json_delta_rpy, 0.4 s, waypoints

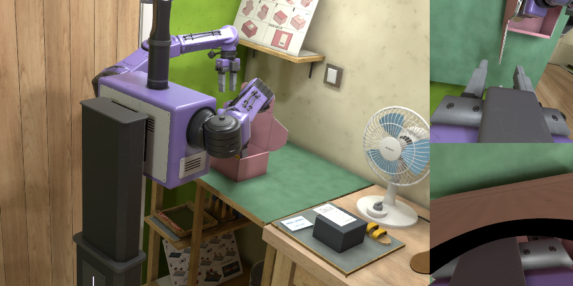R 577 69 30, 21 -3 -98, -15 -99 0, 67. L 649 215 271, -5 -14 -99, -99 15 3, 47. Base. Camera -941 -1041 864, 72 58 -38, 66 -75 10

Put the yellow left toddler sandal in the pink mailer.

{"right": {"position": {"x": -33.9, "y": -15.3, "z": 101.3}, "rotation": {"roll": 0.0, "pitch": -0.1, "yaw": 0.0}, "grip": 0.75}, "left": {"position": {"x": 0.2, "y": -0.2, "z": 0.0}}}
